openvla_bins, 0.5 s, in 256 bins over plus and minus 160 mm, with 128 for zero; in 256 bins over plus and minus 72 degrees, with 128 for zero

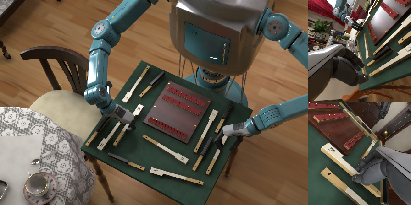R -111 93 1755, 4 49 87, 89 39 -26, 8, tips 15 35 125, 20 58 126, 4 58 126. L 273 168 1602, -15 77 63, 98 21 -2, 21, tips 15 -29 124, 21 -65 125, 4 -65 125. Base. Camera 2406, -4 -49 -87

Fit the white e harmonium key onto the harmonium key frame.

164 101 98 129 128 129 0 128 128 128 128 128 128 128 128 128 128 128 128 128 128 128 58 128 128 128 128 128 128 128 128 128 128 128 128
